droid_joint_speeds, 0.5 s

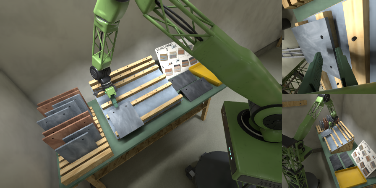R joints 7 45 105 16 46 -68, 792 -38 116, -24 23 -94, 70 -63 -33, 30. Torso joints 721. Camera 379 458 712, 31 -69 -65, -95 -29 -15

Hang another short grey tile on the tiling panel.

[-0.28, -0.17, 0.12, 0.08, -0.41, 0.19, 0.71, 0.000]
